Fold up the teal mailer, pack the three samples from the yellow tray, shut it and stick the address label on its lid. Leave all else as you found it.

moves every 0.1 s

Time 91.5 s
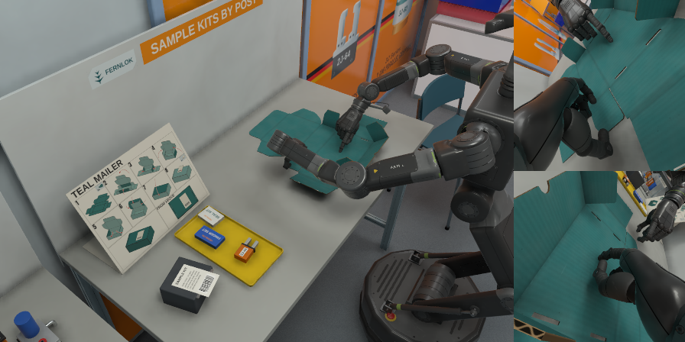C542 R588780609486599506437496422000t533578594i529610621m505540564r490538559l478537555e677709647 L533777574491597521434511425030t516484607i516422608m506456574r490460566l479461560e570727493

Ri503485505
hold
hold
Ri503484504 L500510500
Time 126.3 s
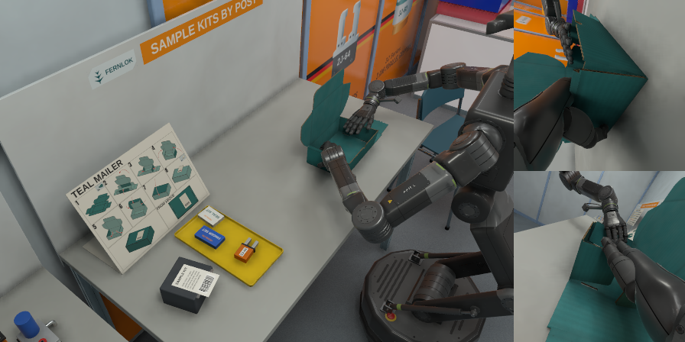C542 R607779615486586451442452433028t550605574i527643597m504653602r483644598l460622585e696728646 L560776572459581543438510422029t512472623i520427625m504429624r488432622l472430609e578736459

Rl501500500 Lt505488497
Rt502499500l501499501
hold
Rt501499500l500499501 Lt505489498i501510499
Rt500500501
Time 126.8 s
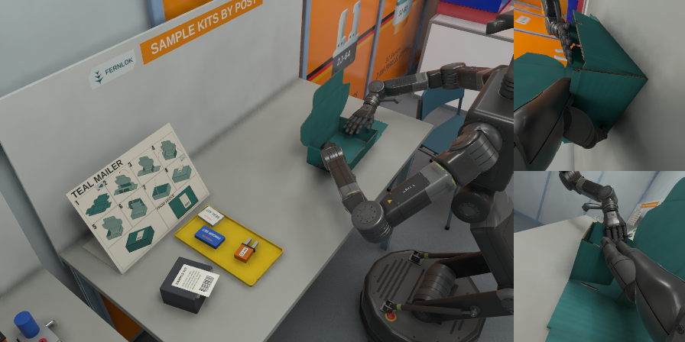C542 R607779615486586451442452434028t551605574i527643597m504653602r483644598l460622585e696728646 L560777572460581543438510422029t512472623i520427625m503430624r488432622l472430609e578736459

Rt501500501l500501500
Rt502499501 L498501501500500500500
Rt499500500l500500501
Rl499500500 L498502501
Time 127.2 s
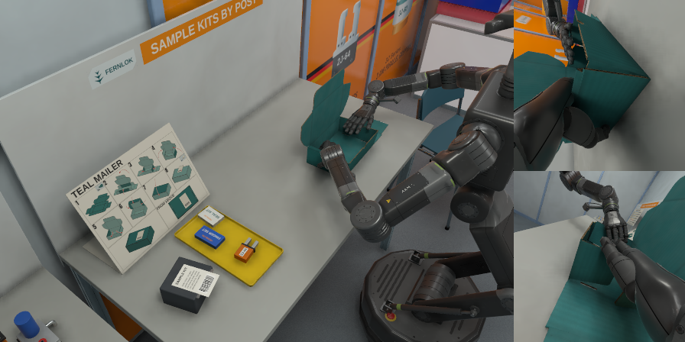C542 R606779615486586451443452433028t552605574i527643597m504653602r483644598l461624585e696728647 L560776573460581543438511422030t514473623i521427625m504430624r488432622l472430609e578736460

Rt496501500 Lt502486497i500512498m501503500r500502500l500502500
Rl499499501
L500499500500500500500
hold
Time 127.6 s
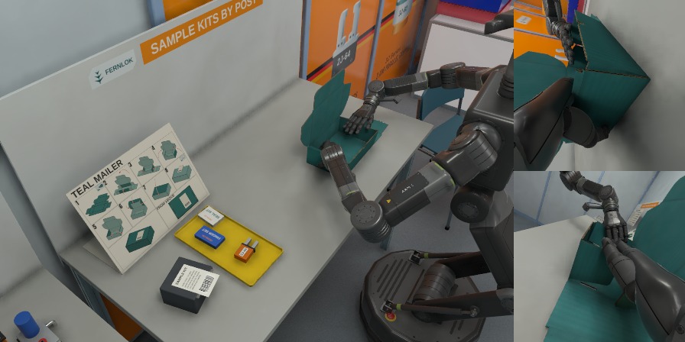C542 R606779615486586451443452433028t550605574i527643597m504653602r483644598l460622586e696727647 L560776573460581543438511422029t514473624i521428626m504430625r488434622l472432609e578736459

Rl500499500
Rl500500499 L500500500
Lt502480494i499514497m500504499
Lt504467486i499521494m500508497
Rt499500501 Lt505461481i499525492m500510496
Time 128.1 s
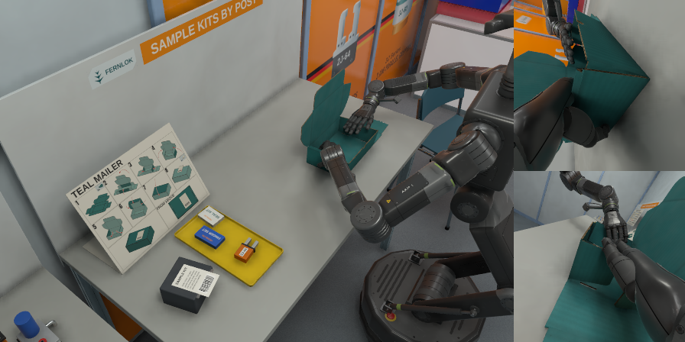C542 R606779615486586451443452433028t550606574i527643597m504653602r483644598l461621588e696727647 L560776572460581543438511422025t513471623i521430625m504432624r488434622l472432609e578736459

Rl499502497 Lt506460481i499526492m500511496r500501500l500501500
Rl499502496 L501500501r500502500l500503500
Rl499502496 L501503499498501501500t506464483i500524492
Rl499502495 L501504497t506467485i500521493m500508497
